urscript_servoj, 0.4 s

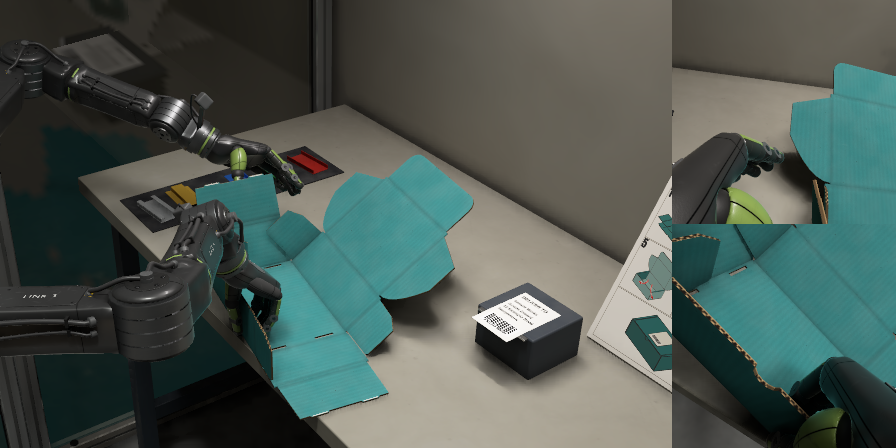R joints 95 18 -101 96 73 -66 59, 479 19 17, -20 -8 -98, 89 40 -21, 0, tips 15 39 124, 20 52 124, 4 50 125, -12 47 120, -27 51 109. L joints 113 73 -124 107 64 -21 98, 562 294 103, 34 -70 -63, -89 -46 3, 96, tips 16 8 123, 21 -106 124, 4 -106 126, -13 -107 122, -28 -103 103. Torso joints 293. Base. Camera 374 -1272 960, 17 85 -50, 98 -19 1
servoj([1.6651, 0.3162, -1.7566, 1.6782, 1.2738, -1.1587, 1.0361]) # right
rq_move(255) # right
set_thumb([0.015, 0.039, 0.124]) # right
set_index([0.020, 0.052, 0.124]) # right
set_middle([0.004, 0.050, 0.125]) # right
set_ring([-0.012, 0.047, 0.120]) # right
set_little([-0.027, 0.051, 0.109]) # right
servoj([1.9692, 1.2811, -2.1568, 1.8599, 1.1221, -0.3723, 1.7133]) # left
rq_move(0) # left
set_thumb([0.016, 0.008, 0.123]) # left
set_index([0.021, -0.106, 0.124]) # left
set_middle([0.004, -0.106, 0.126]) # left
set_ring([-0.013, -0.107, 0.122]) # left
set_little([-0.028, -0.103, 0.103]) # left
set_torso([0.293])
set_base([0.000, 0.000, 0.0000])

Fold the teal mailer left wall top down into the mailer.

servoj([1.6513, 0.3093, -1.7695, 1.6722, 1.2620, -1.1554, 1.0407]) # right
rq_move(254) # right
set_thumb([0.015, 0.069, 0.109]) # right
set_index([0.020, 0.041, 0.119]) # right
set_middle([0.005, 0.045, 0.122]) # right
set_ring([-0.011, 0.045, 0.119]) # right
servoj([1.8999, 1.2012, -2.1096, 1.6959, 1.6544, -0.4218, 1.4794]) # left
set_thumb([0.018, 0.008, 0.124]) # left
set_little([-0.028, -0.104, 0.102]) # left
set_base([0.000, 0.000, -0.0004])
